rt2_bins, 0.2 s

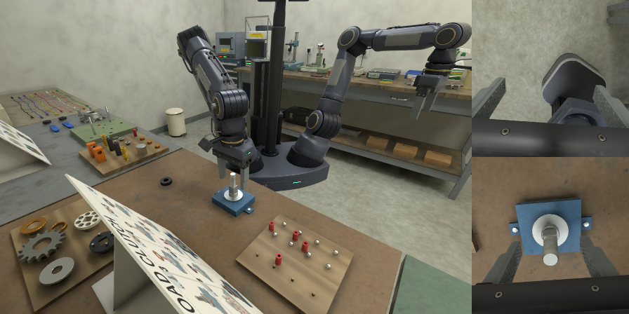R 365 -236 87, 0 0 -100, -76 -65 0, 73. L 272 420 221, 0 0 -100, 48 -88 0, 110. Base. Camera 893 -303 464, -86 13 -49, 15 99 -1

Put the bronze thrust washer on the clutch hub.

0 128 127 158 128 128 128 87 128 128 128 128 128 128 0 128 128 128
